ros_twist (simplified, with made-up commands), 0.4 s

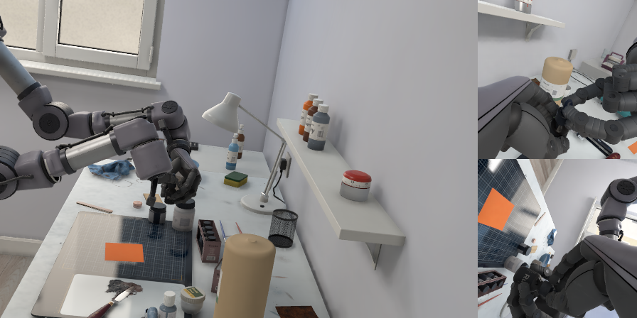R 598 4 274, 64 66 -40, -75 65 -11, 7, tips 14 35 124, 22 60 126, 5 55 125, -12 43 56, -28 40 51. L 604 11 233, -41 -64 -65, -85 53 1, 19, tips 14 -31 124, 22 -64 125, 5 -66 125, -12 -43 56, -28 -40 51. Base. Camera 585 -1392 767, 12 95 -29, 99 -8 15

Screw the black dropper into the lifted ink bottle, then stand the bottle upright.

right_twist: {linear: {x: 0.000, y: 0.000, z: 0.000}, angular: {x: 0.00, y: 0.00, z: 0.00}}
right_gripper: {position: 0.000}
right_thumb: {thumb_x: -0.006, thumb_y: -0.027, thumb_z: 0.009}
right_index: {index_x: 0.002, index_y: 0.021, index_z: 0.009}
right_middle: {middle_x: 0.000, middle_y: 0.006, middle_z: 0.004}
right_ring: {ring_x: 0.000, ring_y: 0.000, ring_z: 0.000}
right_little: {little_x: 0.000, little_y: 0.000, little_z: 0.000}
left_twist: {linear: {x: 0.000, y: 0.000, z: 0.000}, angular: {x: 0.00, y: 0.00, z: 0.00}}
left_gripper: {position: 0.004}
left_thumb: {thumb_x: 0.000, thumb_y: 0.000, thumb_z: 0.000}
left_index: {index_x: 0.000, index_y: 0.000, index_z: 0.000}
left_middle: {middle_x: 0.000, middle_y: 0.000, middle_z: 0.000}
left_ring: {ring_x: 0.000, ring_y: 0.000, ring_z: 0.000}
left_little: {little_x: 0.000, little_y: 0.000, little_z: 0.000}
cmd_vel: {linear: {x: 0.000, y: 0.000}, angular: {z: 0.000}}
